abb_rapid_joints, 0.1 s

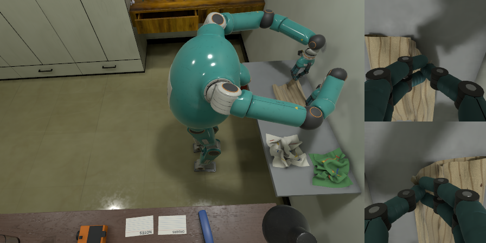R joints 85 37 -69 73 -96 89 50, 539 -102 909, -1 0 -100, -100 -6 1, 0, tips 0 -9 145, 12 1 146, -12 0 147. L joints 82 40 -63 81 -98 92 60, 522 106 927, 0 -2 -100, 100 6 0, 0, tips 0 4 145, 12 -5 146, -12 -6 147. Torso joints 483. Base. Camera -124 -741 1840, -3 53 -85, 100 -2 -5
T_ROB_R: MoveAbsJ [84.8,36.7,-69.1,73.2,-96.0,88.8,49.8], vmax, fine, tool0;
T_ROB_R: g_MoveTo 0.0;
T_ROB_R: Set_thumb [0.0,-8.9,145.3];
T_ROB_R: Set_index [11.5,0.7,146.4];
T_ROB_R: Set_middle [-11.5,0.1,146.6];
T_ROB_L: MoveAbsJ [82.0,39.7,-63.3,81.0,-98.2,92.2,59.6], vmax, fine, tool0;
T_ROB_L: g_MoveTo 0.0;
T_ROB_L: Set_thumb [0.0,4.0,145.5];
T_ROB_L: Set_index [11.5,-4.9,146.3];
T_ROB_L: Set_middle [-11.5,-6.0,146.7];
Set_torso [482.8];
Set_base [0.0,0.0,0.0];

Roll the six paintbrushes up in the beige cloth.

T_ROB_R: MoveAbsJ [85.1,36.8,-68.9,73.2,-95.8,89.2,49.8], vmax, fine, tool0;
T_ROB_R: Set_thumb [0.0,12.5,133.1];
T_ROB_R: Set_index [11.5,-15.4,137.0];
T_ROB_R: Set_middle [-11.5,-16.5,137.2];
T_ROB_L: MoveAbsJ [82.2,39.8,-63.2,81.1,-98.0,92.4,59.6], vmax, fine, tool0;
T_ROB_L: Set_thumb [0.0,-13.2,136.2];
T_ROB_L: Set_index [11.5,7.5,140.6];
T_ROB_L: Set_middle [-11.5,6.9,140.6];
